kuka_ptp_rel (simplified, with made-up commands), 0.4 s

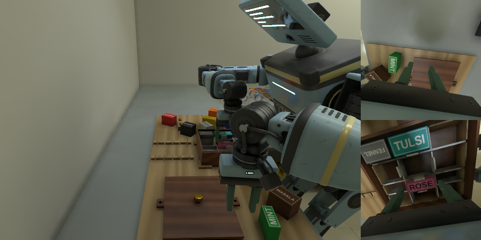R joints 109 21 -90 127 85 -91 16, 321 -37 92, 0 1 -100, -100 0 0, 87. L joints 119 77 -91 121 93 -93 128, 400 378 141, 0 0 -100, 99 -11 0, 40. Torso joints 435. Base. Camera 558 754 511, -4 -92 -39, -100 4 2

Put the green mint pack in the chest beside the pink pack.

R: PTP_REL {A1 3.15, A2 -0.08, A3 2.86, A4 0.05, A5 4.71, A6 -1.42, A7 0.21}
L: PTP_REL {A1 0.06, A2 -0.02, A3 0.05, A4 -0.01, A5 0.04, A6 -0.06, A7 0.01}
